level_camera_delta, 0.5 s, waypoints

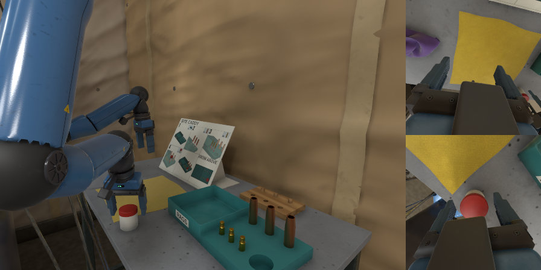R -223 345 629, 0 97 26, 100 0 2, 80. L -246 228 949, 7 100 5, 61 0 -79, 94. Base. Camera 399, 0 18 98, 100 0 0

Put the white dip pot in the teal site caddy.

R500500500500500500459 L500500500 B500500500
